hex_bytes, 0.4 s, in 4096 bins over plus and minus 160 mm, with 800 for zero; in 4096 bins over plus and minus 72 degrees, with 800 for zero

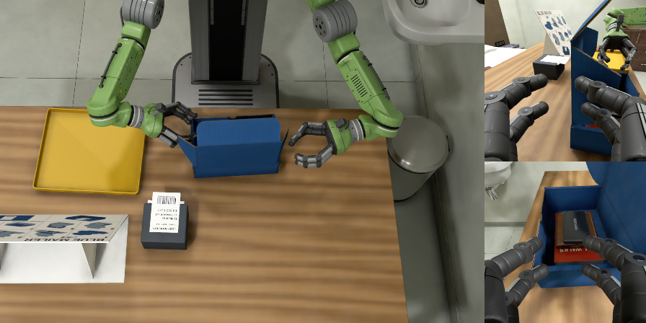R -87 1472 736, 88 47 4, 5 0 -100, 44, tips 18 -32 147, 18 28 147, -18 27 146, -18 -28 146. L 204 1404 645, -95 16 -28, -28 4 96, 30, tips 18 18 144, 18 -28 147, -18 -28 146, -18 28 147. Base. Camera 2399, 4 92 40, 100 -4 0

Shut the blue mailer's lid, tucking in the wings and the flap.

78281F4637EE81C806A6080080080080080080080080280E80081C8108158287FD7F17FD805B027FD8788268008008008008008008008008007FE800800
